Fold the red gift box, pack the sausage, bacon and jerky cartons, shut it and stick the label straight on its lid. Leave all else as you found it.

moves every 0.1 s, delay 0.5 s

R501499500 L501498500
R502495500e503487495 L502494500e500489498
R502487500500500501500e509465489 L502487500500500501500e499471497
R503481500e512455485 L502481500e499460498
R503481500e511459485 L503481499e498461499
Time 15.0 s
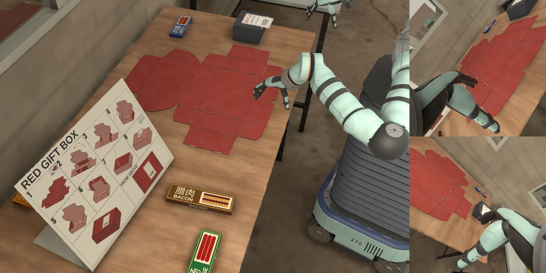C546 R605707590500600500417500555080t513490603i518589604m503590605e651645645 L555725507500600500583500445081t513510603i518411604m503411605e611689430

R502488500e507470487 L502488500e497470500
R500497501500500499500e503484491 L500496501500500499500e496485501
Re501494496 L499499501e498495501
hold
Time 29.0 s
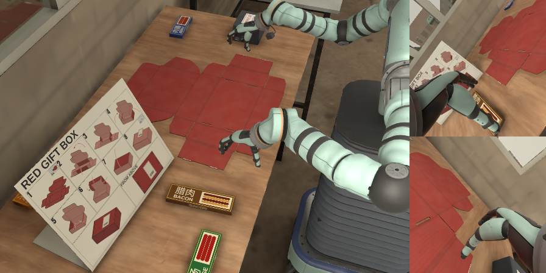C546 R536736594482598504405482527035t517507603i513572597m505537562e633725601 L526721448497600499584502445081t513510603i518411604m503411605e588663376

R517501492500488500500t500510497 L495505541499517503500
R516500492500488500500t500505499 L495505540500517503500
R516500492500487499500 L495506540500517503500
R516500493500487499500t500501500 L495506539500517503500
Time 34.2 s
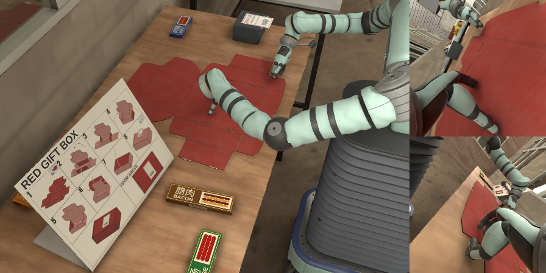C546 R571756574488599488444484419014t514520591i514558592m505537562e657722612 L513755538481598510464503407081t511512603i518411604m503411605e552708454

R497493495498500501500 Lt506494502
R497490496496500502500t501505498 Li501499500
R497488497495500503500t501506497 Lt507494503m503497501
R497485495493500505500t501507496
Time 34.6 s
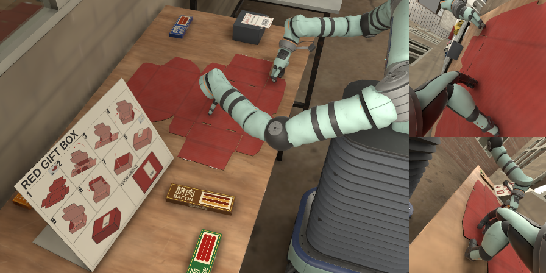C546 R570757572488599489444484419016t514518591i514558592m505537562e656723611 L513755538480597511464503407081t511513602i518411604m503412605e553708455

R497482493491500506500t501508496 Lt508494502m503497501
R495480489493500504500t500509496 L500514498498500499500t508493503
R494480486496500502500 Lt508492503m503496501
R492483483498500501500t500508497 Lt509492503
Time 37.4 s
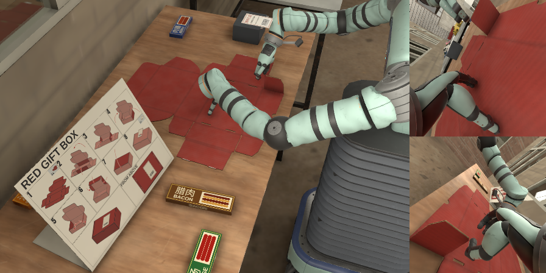C546 R550738555485599497445489417015t515520591i514558592m505537562e629718608 L512755538480598510464502407081t512511603i517410604m504410605e552707455

R469515539501500506500 Lt513489503i500507503
R467522534
R467529528 Li501507502
R478522516
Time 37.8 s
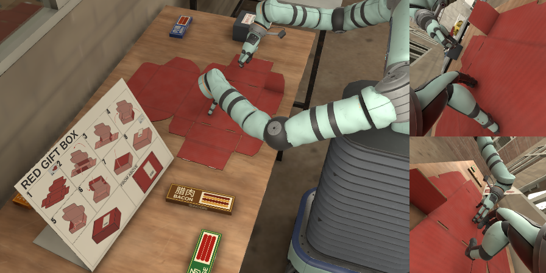C546 R537741574476597496448483416015t515520591i514558592m505537562e627717608 L512755538480598510464503407081t512511603i517411603m504410605e552707455

Li501506501
hold
R500501500 Lt512489502
Li500507502m500497501
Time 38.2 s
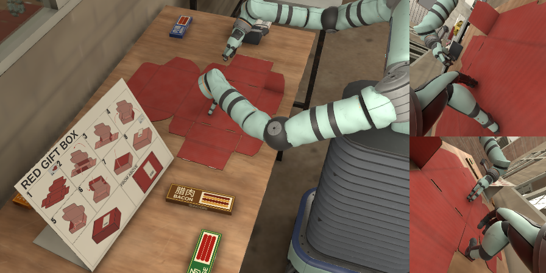C546 R523748591469595495451479416015t515520591i514558592m505537562e617713604 L512755538480598510464503407081t512511603i517412605m504410605e552708455

Lt512488502i500509502m500497500
R500503500 Li500510502
R501507501500501500500
R500509499 Lt513487503i501512503
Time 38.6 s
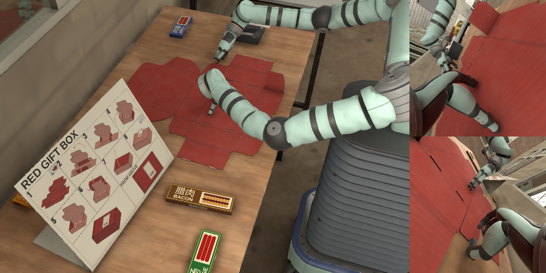C546 R518753595468595496450480416015t515520591i514558592m505537562e610710600 L512755538481598511464503407081t513511603i518412604m504410605e552707455

R498508495 Li501513503
R497505492 Li501514503
R496502491 Li501513503m500498500
R496500492 Lt513486504
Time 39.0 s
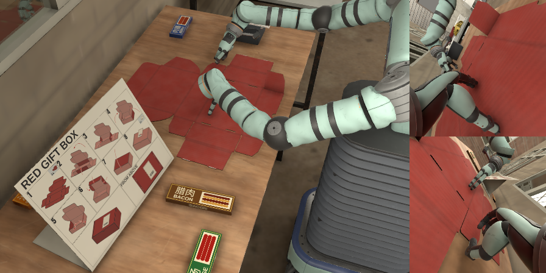C546 R518754595468595496450480416015t515520591i514558592m505537562e610711600 L512755538481598510463503407081t513512603i517413604m504410605e552707455

R497500493 Lm500502500
R497498494499500501500t500503499 Lt512485504
R497495495498500501500t501504498
R497491496496499502500t501505497
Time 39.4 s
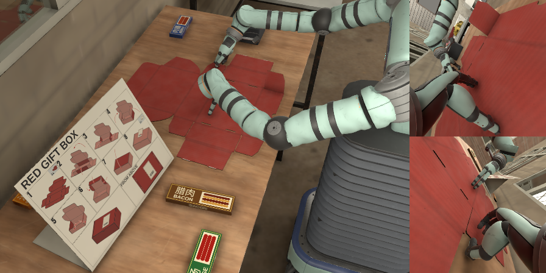C546 R517757593468595496450480416015t514520591i514558592m505537562e610712598 L512755538481598510463503407081t513512603i517413605m504408606e552707455

R497488496495498503500t501507497 Lt512485504i502512502
R497485494493498505500t501508496 Lt511485504
R496482492491498506500t501508496
R495482488493498504500t501509496
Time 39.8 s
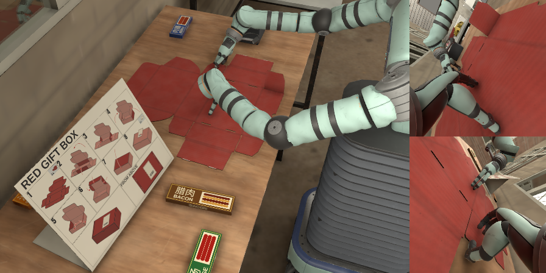C546 R517757592468595496450480416018t513517592i514558592m505537562e610712598 L512755538481598511463503407081t513512603i517414605m504409605e552708455

R494482485496499502500t501509497 Lt511485503
R492484482498499501500t502508497 Lt511484503
R491486480498499501500 Lt511484503
R491489478t503505500 Li503512503
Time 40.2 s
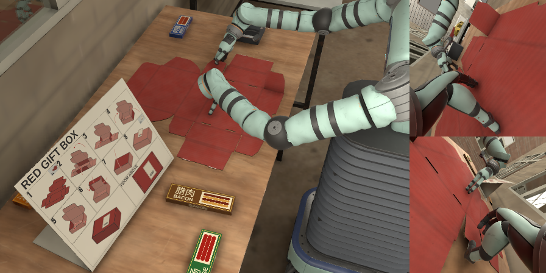C546 R517752591464593489453472417018t514516592i514558592m505537562e611712599 L512755538481598511463503407081t514511603i517414605m504410605e552708455

R491491478499500501500t503502502 Lt510484503
R491494477t502499503 Lt510484503
R491497476499500500500t501497504 Li502513502m500501500
R490504474500500499500t501496504 L501515498
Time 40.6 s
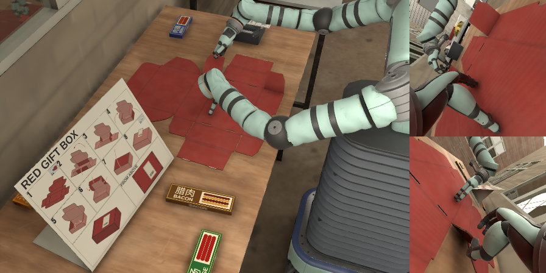C546 R515743586460590482456464418012t513522587i514558592m505537562e610712599 L512755538481598510464503407081t513512603i517414605m504410605e552707455

R488511473502501499500t501495504
R488517474506502497500t500495503
R490522477509503494500t500496502 Lt509484504
R493526482511504493500t499497501
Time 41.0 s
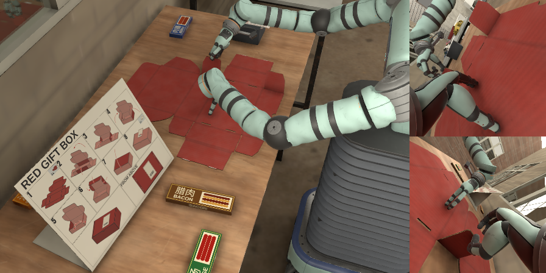C546 R511739577459589481457463418008t515527587i514558592m505537562e608712596 L512755538481598510464502407081t514511603i517414605m504410605e552707455

R495527488511504493500
R496519494507502495500t499499500
R498506499503501498500t499499499
R503484506502501499500t499500499
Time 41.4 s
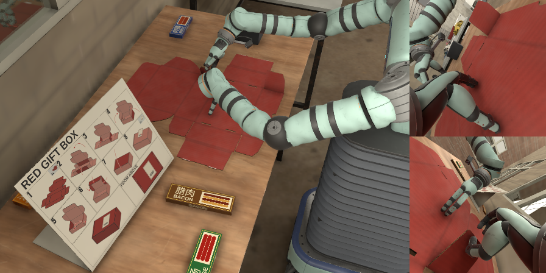C546 R507743566461591485455467417013t516522591i514558592m505537562e604712590 L512755538481598510464502407081t514511603i517413605m504410605e552707455

R507463513503501498500 Lt508485503i503514503
R512458521t500501499
R517461527500500498500 Li503513503
R523473532498499497500
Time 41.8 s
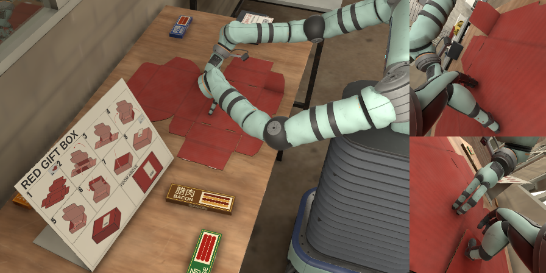C546 R504754560470595500448484416015t515519592i514558592m505537562e599710584 L512755538481598510464503407081t513511603i517413605m504410605e552707455

R527487537497498496500
R530497540496497496500
R532503541496497496500
R537508535
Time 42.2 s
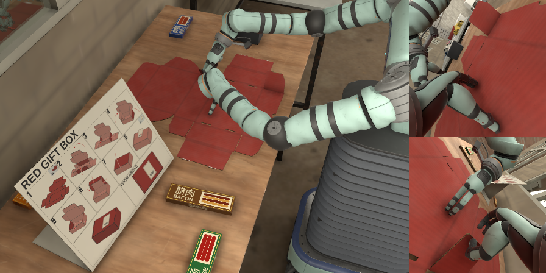C546 R508741565472596504447488416015t514519591i514558592m505537562e602708591 L512755538481598510464503407081t513511603i518414605m504410605e552707455

R542513527498499500500 Lt507485504
R545515522498500501500
R545515521498501501500
R545515521498500502500
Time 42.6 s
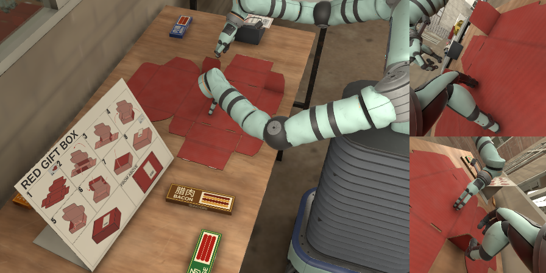C546 R520734580476597500448487415015t514520590i514558592m505537562e611707604 L512755538481598510464503407081t513511603i518414605m504410605e552707455

R545516521498500502500
R535524516498500501500
R523533510
R511525506499500500500 Lt507486503
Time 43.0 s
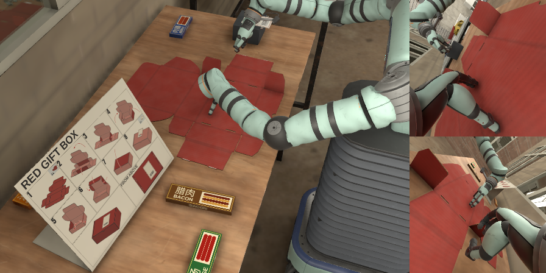C546 R538739593476597497449485415015t514520590i514558592m505537562e629712613 L512755538481598510464503407081t513511603i518414605m504410605e552707455

R503510502
Lt507486503
hold
Lt506486503
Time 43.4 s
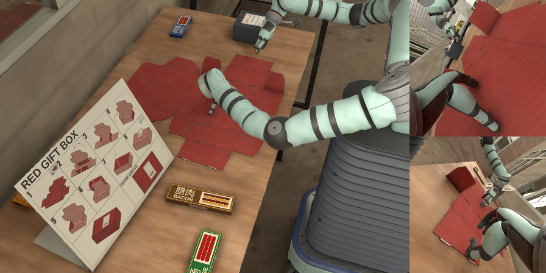C546 R556747601473596495449481416015t514520590i514558592m505537562e649717615 L512755538481598510464503407081t513510603i518414605m504410605e552707455

hold
hold
R498500500
Lt506485504
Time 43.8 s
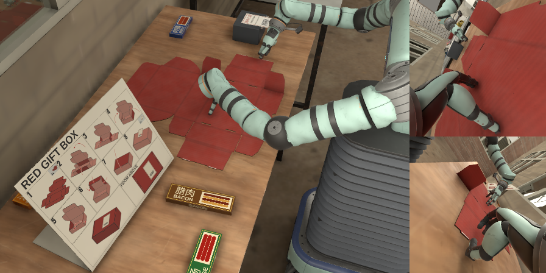C546 R560754602472596494449480416015t514520590i514558592m505537562e652720614 L512755538481598510464503407081t513511603i518414605m504410605e552707455

hold
R499500500
hold
R496501501501502501500
R488504504501506506500
R485507504500508508500
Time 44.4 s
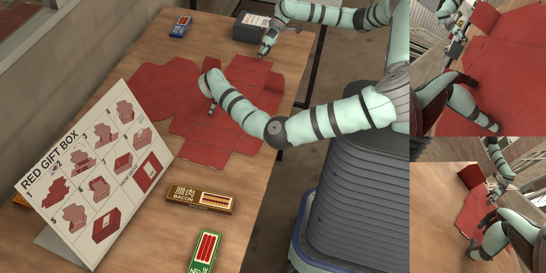C546 R559754602473596494449480416015t514520590i514558592m505537562e651720614 L512755538481598510464503407081t513511603i518414605m504410605e552707455

R489508499 Lt506486503
R494506493e498508491
R495503490 Lt506487503
R495501489
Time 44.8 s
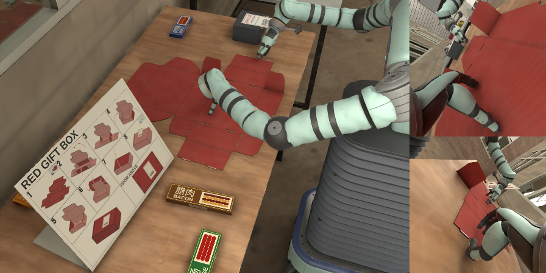C546 R558754603470595496447480417015t514520590i514558592m505537562e651720613 L512755538481598510465503407081t513511603i518414605m504410605e552707455

R496500491
R496500492t502503500
R496497493499500501500 Lt506485504
R496494494498500502500t503505498
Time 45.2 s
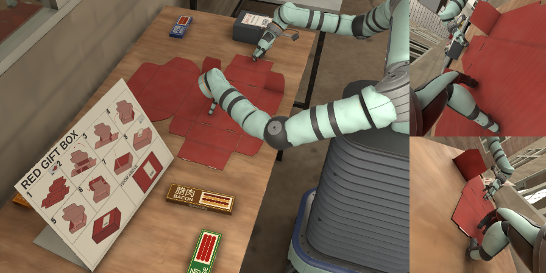C546 R554757602465594497444477421014t514520590i514558592m505537562e650724609 L512755538481598510465503407081t513511603i518414605m504410605e552707455

R496491495496499503500t503507497
R497487494494498505500t503509496
R496484492492497506500t503511495
R495482489492497505500t503512494
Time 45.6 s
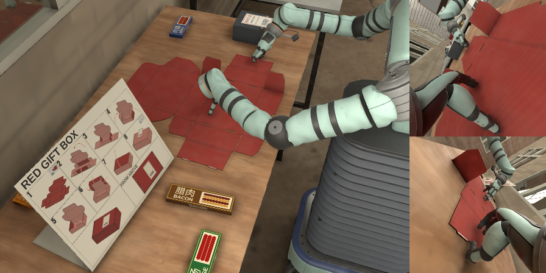C546 R554756600465594498444477421019t512516592i514558592m505537562e650725609 L513755538481598511464503407081t513512603i517415605m504410605e552708455

R493482486494497501500t503513494 Lt505486504
R492483482496496498500t504514494
R490485479497496497500t505512497
R490488478497496497500t505509499
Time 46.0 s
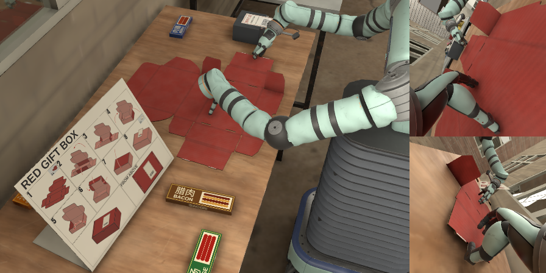C546 R553752600460591492447469421021t513514593i514558592m505537562e651725609 L513755538481598511464504407081t513511603i517415605m504410605e552708455

R490491478497497496500t505505501
R490493477498497496500t504501503 Lt506487503i504512502
R490496477498496497500t503498504
R491499476498497496500t502496504 Lt506488503
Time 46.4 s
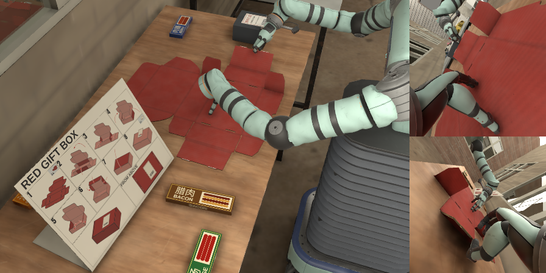C546 R552743595459590483451463421013t512521587i514558592m505537562e649723611 L513755538481598511465504407081t512511603i517415605m504410605e553708455

R491504476499497496500t501494504
R492507480t500493504
R495505490500499499500t500493504
R498501497t499493503
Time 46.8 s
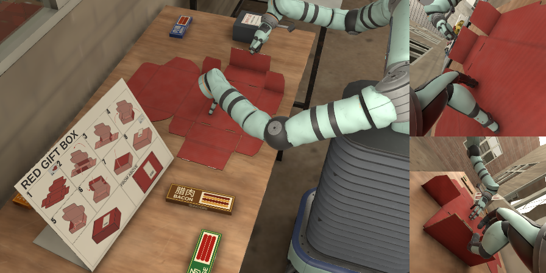C546 R548739586465591479454463419006t516528587i514558592m505537562e642720611 L512755538481598510465503406081t513510603i518414605m504410605e552707455

Rt499496501 Lt505487503
Rt498497500
Rt498499499
hold
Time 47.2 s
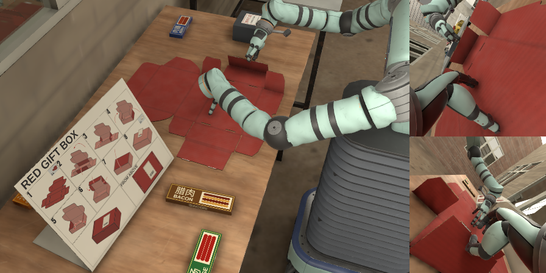C546 R544741577470592476455464418011t517523590i514558592m505537562e637721609 L512755538481598510465503406081t513511603i518414605m504410605e552707455

R499501502503500498500t499501499i501495500
R500503506510499494500
R501504509515499492500i500495500
R500503509516499491500i500495500
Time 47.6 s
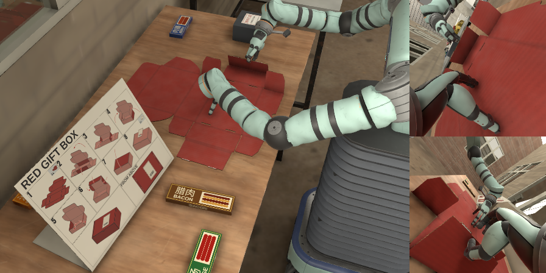C546 R544740577470592476455464418017t515518592i514558592m505537562e636721609 L512755538481598510465503406081t513511603i518415605m504410605e552707455

R500503509517499491500i500495500e487485506
R501504510517499491500i501495500
R501503509511499494500i501495500
R502501509499498500500i501495500
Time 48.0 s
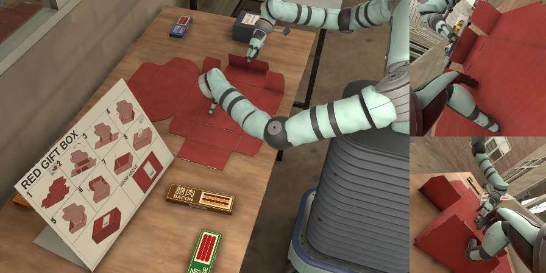C546 R545741579476596485454475415014t514518591i515554592m505537562e635718610 L512755538481598510465503406081t513511603i518415605m504410605e552707455

R502499507491498504500i501495500 Li503512502
R501499506491499504500t500502499i500499499 Lt504487503
R500500504494499503500t500505499i500498498m500500499
R500500502496499502500t501509498i501495496m500500497 Lt504488503i503513503
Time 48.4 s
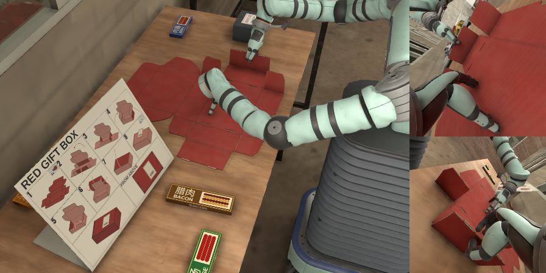C546 R546743584489599509454502411011t514519591i515549592m505536562e630711614 L512755538481598510465503406081t513511603i518415605m504410605e552707455

Rt501510497i502492495
R499500500499500500500i501494496m500500497 Li503512503
R498498499t501509497i501493497m500500497 Li503511502
R498493498501501499500t501509497
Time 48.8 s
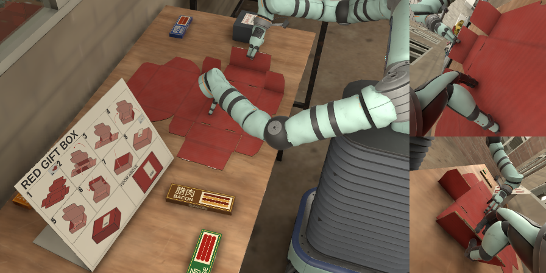C546 R547743587484599499456492410008t514519590i516544591m505537562e632712614 L512755538481598510465503406081t513511603i518415605m504410605e552707455

R498486496503501498500t501510496i502492496m500500497
R496479492506501497500t501511496i502491495
R493474486509501495500t501512495i502490494m500500498
R491473479512502494500i502490493m500500498 Lt504489503
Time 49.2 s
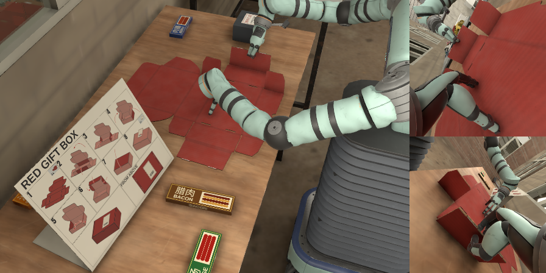C546 R547743587482598496457488410000t515527589i517540588m505537558e633713614 L512755538481598510465503406081t513511603i518415606m504410605e552707455

R490476477513502494500
R491483479511501495500
R492488481509501495500m500501499
R492490482509502495500
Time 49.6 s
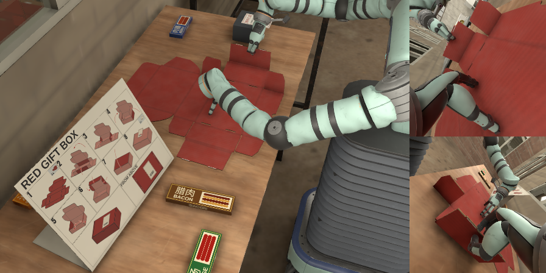C546 R547736585486599502455496411000t514527590i517539590m505537555e631709616 L512755538481598510465503406081t513511603i518415605m504410605e552707455

R491491478509502496500
R488493471507501496500
R487495468505500497500e473495478
R489498472
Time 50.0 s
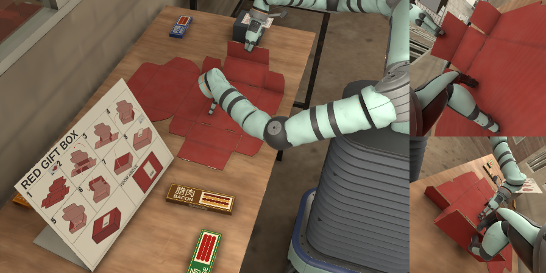C546 R543728576495598520454515413000t514528591i517539591m505537554e620700616 L512755538481598510465503406081t513511603i518415605m504410605e552707455

R492501480 Li502511502
R496500491
R499499498i503489490
hold
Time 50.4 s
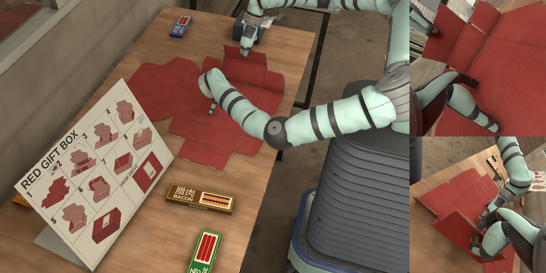C546 R539725566502595531453528416000t514528591i517539591m505538553e608693610 L512755538481598510465503406081t513511603i518415605m504410605e552707455

hold
R499500500t501506497i501494495 L500510497
Rt500501500i500499500 L500506497
Rt500499500i500501500 L500505497
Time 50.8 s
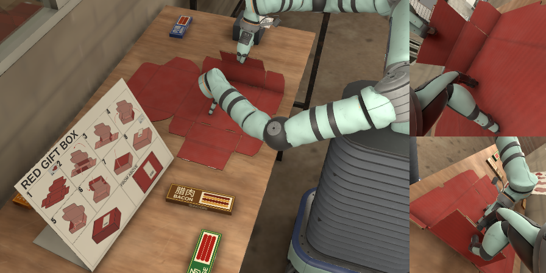C546 R536725559502594533454530416000t514528591i517539591m505538553e602693604 L513755538481598510465503407081t513511603i517415605m504410605e552708455

Rt500498500i500502501 Li503512502
R501495499t500498499i500502500 L501505498
R501491499t500497499i500502500
R501484500t499493500i498511500m500499503 Lt503491502i501512503
R499479500499500500500t499490500i498517500m500500505 Li501511502
